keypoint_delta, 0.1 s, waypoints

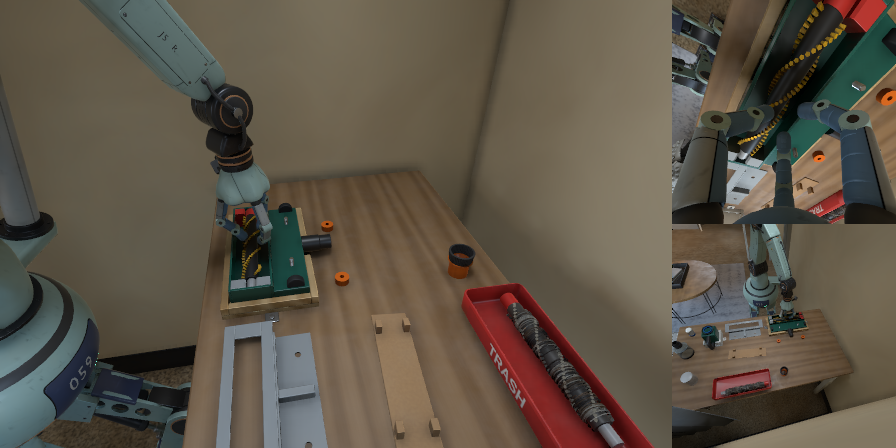R -163 443 611, 7 100 3, 98 -7 20, 32, tips 0 -21 144, 22 12 144, -22 12 144. Base. Camera 517, 0 57 82, 100 1 0

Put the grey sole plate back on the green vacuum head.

R501476471511504489528492514t500490503i504503503m495503503 B500500500
